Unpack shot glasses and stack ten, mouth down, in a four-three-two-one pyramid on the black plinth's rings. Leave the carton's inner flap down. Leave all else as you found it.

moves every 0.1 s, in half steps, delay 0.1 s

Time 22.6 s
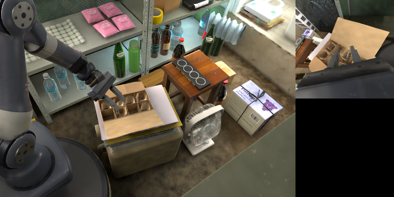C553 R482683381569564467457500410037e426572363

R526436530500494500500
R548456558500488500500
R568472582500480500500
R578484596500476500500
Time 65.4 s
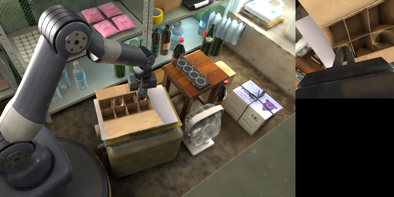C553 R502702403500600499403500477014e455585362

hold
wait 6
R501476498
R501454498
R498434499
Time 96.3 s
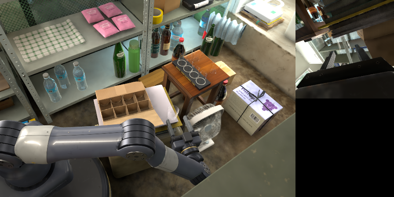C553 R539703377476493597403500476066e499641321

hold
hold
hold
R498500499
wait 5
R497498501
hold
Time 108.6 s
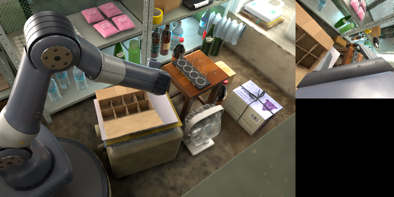C553 R501672409487568572501428569090e452574341

R411546470482456477500
R448554493489472488500
R473550504496486494500
R489536507
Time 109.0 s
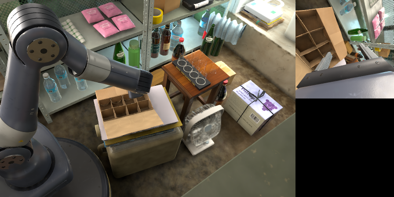C553 R488683406480576562477435572090e450574343

R496520505
hold
hold
R500498500
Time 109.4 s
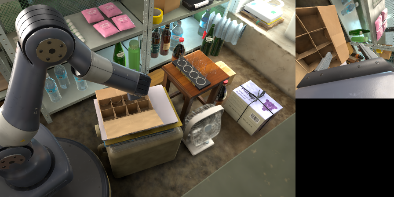C553 R488685406480576562476435572090e451575344

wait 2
R499512504
R496528507498498499500
R494536511
R496536511
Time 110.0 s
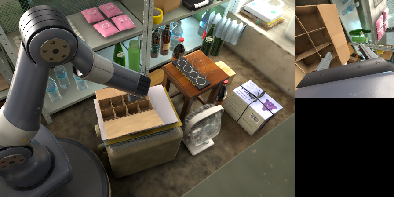C553 R487689408480577561476436573090e454577347

R496536511
R496532511
R495526515
R494522517
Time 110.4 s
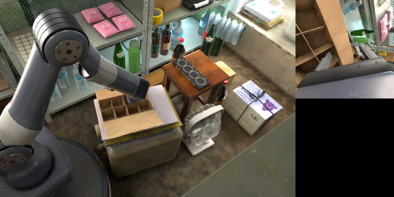C553 R486696410480577561476436573090e457580350

R494516517
R495508515
R497494508
R500482500
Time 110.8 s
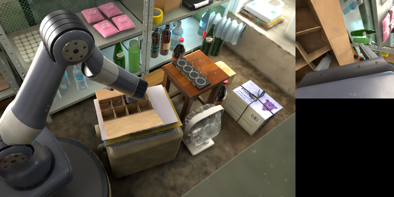C553 R485700414480577561476436573090e458583353

R499476496
R500472494
R500470494
R501466498
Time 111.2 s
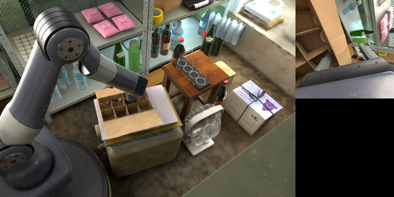C553 R485696413480577561476436573090e456580352

R499464504496500499500
R496464511490500499500
R491468520480500496500
R488472530475500492500
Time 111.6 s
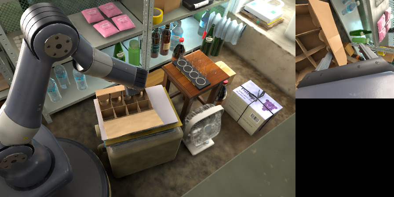C553 R485688414481579558475439575090e451576350

R486478535472500490500
R487484538468500489500
R487492538466500489500
R488498536466502489500
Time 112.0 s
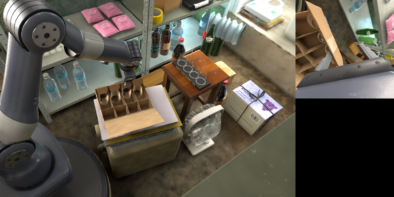C553 R482683422486591540471458586090e443574354

R490504537468502487500
R490504535474500489500
R491506527481500494500
R491508522487500496500
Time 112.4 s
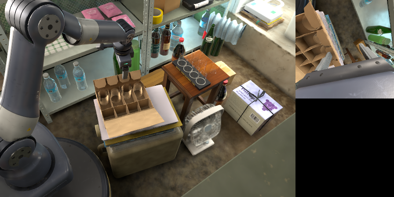C553 R479684431495599516469483594090e440579366

R491510520491500497500
R494508519492500497500
R497504509494500498500
hold
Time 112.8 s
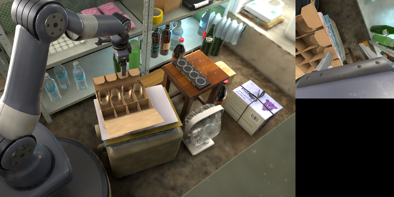C553 R478686435497600509469491595090e440581370

hold
R500498500
hold
hold
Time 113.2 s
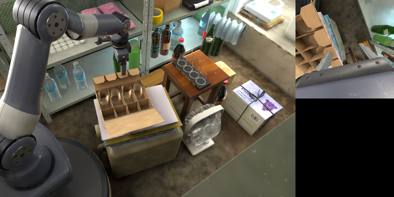C553 R478686436497600508469492595090e440582371

hold
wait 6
R500482494
R502464488499502502500
R505448485499508508500
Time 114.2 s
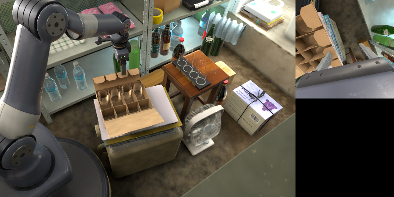C553 R478685436497600508469492595090e440581370

R510438482498516518460
R520446473496530532460
R528466465492540544460
R535486463494542551461
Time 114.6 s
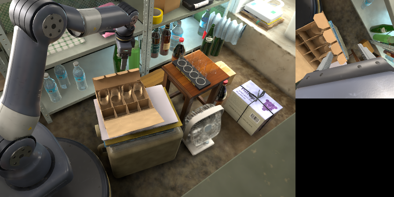C553 R480674432485599507483490598079e442580366

R535500463497542552500
R535514465500542551500
R536522468502542551500
R536534468506540552500
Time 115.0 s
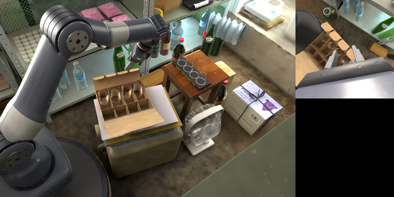C553 R488673424452587515518493598043e457588364

R534544467509536547500
R528558472508524532500
R520566479503510516500
R511558487
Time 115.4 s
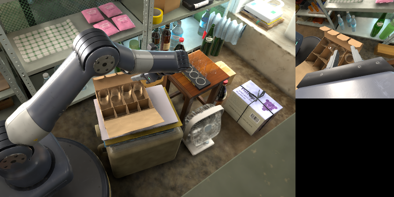C553 R495683417433566533544499590040e472600360

R504542495500502500500
R500520500
hold
hold
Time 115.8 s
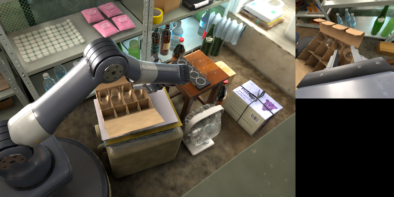C553 R497693416432564535545500589040e477606360

hold
hold
R498500499
R499504504
R498506506
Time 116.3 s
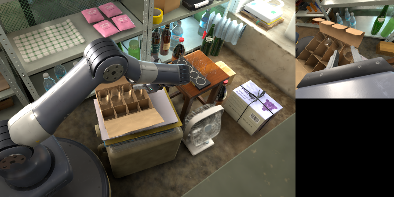C553 R497693416432564535545500589040e477606361

R497506508
R497506508
R499508504
R500510500
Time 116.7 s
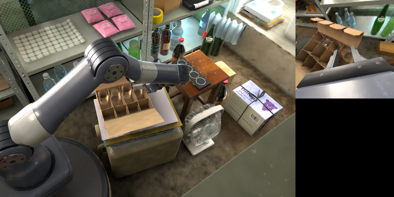C553 R497695418432564535545500589040e477608362

R500510500
R500508500
R501506498
R501506498
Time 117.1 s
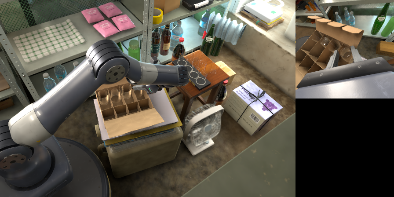C553 R497697418432564535545500589040e477609362

R498506499
R500498500
hold
hold
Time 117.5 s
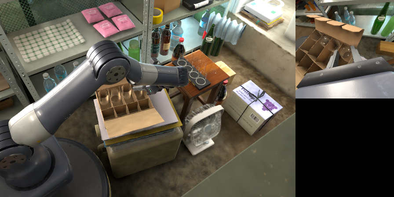C553 R497698418432564535545500589040e478609362

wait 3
R498498499500500500497
R498500499
hold
R499502497
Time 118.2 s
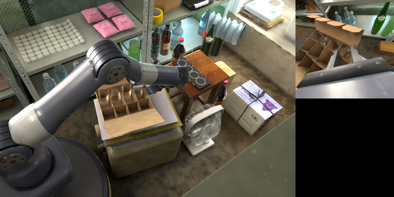C553 R497698418432564535545500589037e478609362

R498506499501498498496
R500504500
R500502500500500500500
hold
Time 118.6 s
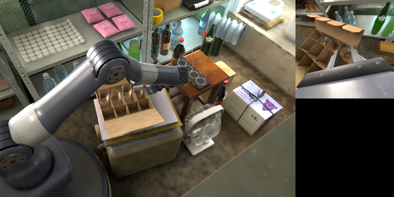C553 R497698418432564534545500590037e478609362

hold
R499480496
R501456490
R503434486
R504422482
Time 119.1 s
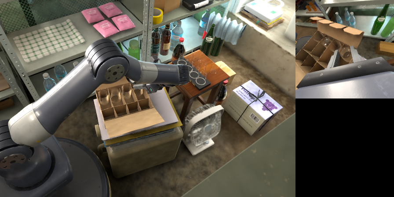C553 R497694417432564535545500589037e477607361

R503418484500502500500
R509420491500506500500
R534426513500524500500
R563442538500544500500
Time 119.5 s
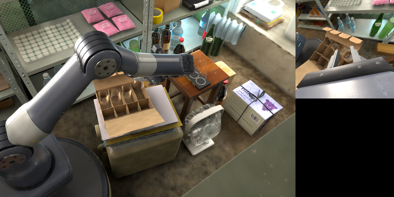C553 R499676414433565536547500588037e472597357

R588462559502566501500
R603482570502582501500
R609496572500592500500
R613504572501598498500
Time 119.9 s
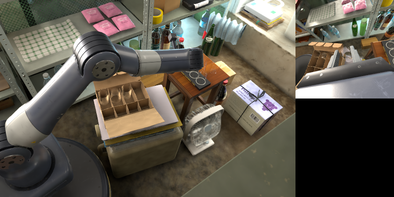C553 R516668426455564562581500559037e473596354

R614512570501596498500
R612520569501594498500
R608528568501584498500
R602532561501568498500
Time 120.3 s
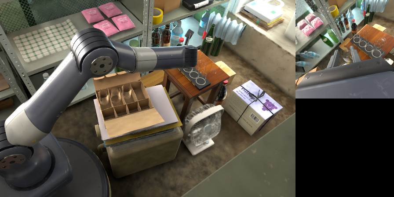C553 R541670441506565576600501492036e471596357

R585534549501544498500
R563532538499522497500
R545528530
R535524522
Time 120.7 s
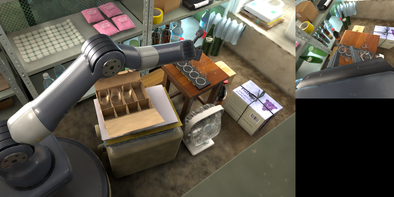C553 R559677452531564570591500459036e475609366

R520512511
hold
hold
hold
